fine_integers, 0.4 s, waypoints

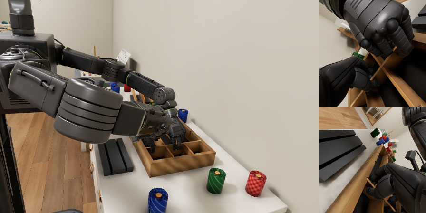R 453 -203 53, 23 4 -97, 0 100 4, 5, tips 12 28 103, 20 45 105, 6 46 106, -8 36 47, -18 35 43. L 549 -204 50, 23 3 -97, 3 100 4, 5, tips 13 -30 105, 19 -48 105, 5 -47 105, -9 -36 47, -18 -35 42. Base. Camera 204 -827 488, 36 86 -36, 93 -36 9
45289,-20266,5330,116,29051,577,468,1237,2834,10349,2043,4541,10527,647,4582,10583,-822,3568,4722,-1843,3468,4285,54881,-20447,5046,516,29051,481,510,1293,-2978,10463,1915,-4780,10524,490,-4715,10453,-883,-3600,4679,-1850,-3496,4241,0,0,0

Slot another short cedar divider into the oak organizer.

45289,-20266,6930,134,29027,536,3868,1228,1017,10463,2050,6602,10535,547,6631,10542,-822,3368,5222,-1747,3267,4817,55383,-16354,11046,-1473,28916,697,3207,1283,-1631,10463,2019,-6134,10533,502,-6167,10559,-880,-3372,5338,-1754,-3270,4795,34,47,2
